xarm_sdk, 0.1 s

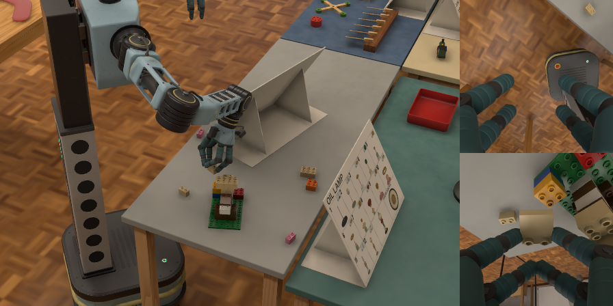R 241 -377 122, -44 -18 -88, 35 -94 1, 25, tips 18 -20 130, 19 21 131, -19 5 126, -19 -5 126. L 393 250 311, 0 1 -100, -18 -98 -1, 44, tips 18 30 131, 19 -30 131, -19 -30 131, -19 30 131. Base. Camera -258 -1931 1429, 27 74 -61, 94 -33 1
right.set_servo_cartesian([241.0, -376.8, 122.3, 179.2, 28.4, 20.1])
right.set_gripper_position(187)
right.move_thumb(18.1, -19.9, 129.7)
right.move_index(18.6, 20.9, 130.8)
right.move_middle(-18.6, 4.9, 125.6)
right.move_ring(-18.6, -5.4, 125.5)
left.set_servo_cartesian([392.7, 249.6, 311.0, -179.7, 0.0, -10.5])
left.set_gripper_position(332)
left.move_thumb(18.0, 29.7, 131.4)
left.move_index(18.6, -30.1, 131.2)
left.move_middle(-18.6, -30.0, 131.1)
left.move_ring(-18.6, 29.7, 131.1)
base.move(0.0, 0.0, 0.0)

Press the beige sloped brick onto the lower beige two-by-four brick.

right.set_servo_cartesian([262.2, -419.7, 156.9, 177.9, 29.4, 52.0])
right.set_gripper_position(78)
right.move_thumb(18.2, 5.4, 119.1)
right.move_index(18.6, -17.1, 109.8)
right.move_middle(-18.6, -13.5, 114.2)
right.move_ring(-18.6, 13.2, 114.2)
left.set_servo_cartesian([392.5, 249.6, 311.1, -179.7, 0.0, -10.5])
left.set_gripper_position(333)
left.move_index(18.6, -29.7, 131.2)
left.move_middle(-18.6, -29.8, 131.2)
left.move_ring(-18.6, 29.4, 131.2)
base.move(0.1, 0.0, 0.0)
